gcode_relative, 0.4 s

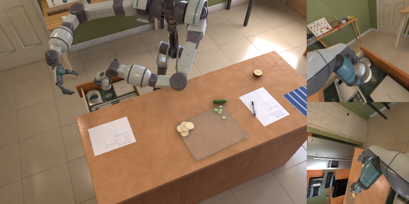R 759 -369 501, -1 100 0, 86 1 -51, 97, tips 21 -1 153, 30 117 155, 6 117 155. L 490 -358 223, -21 -10 -97, -40 92 0, 53, tips 21 -19 153, 30 -93 155, 6 -92 155. Base. Camera 1533 554 1681, -54 -27 -79, -38 92 -5

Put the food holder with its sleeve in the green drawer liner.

T1 G91 G1 X0.0 Y0.0 Z0.0 A0.0 B0.0 C0.0 S97.5
T2 G91 G1 X-24.3 Y-28.6 Z-50.8 A4.8 B-9.6 C-11.0 S38.2
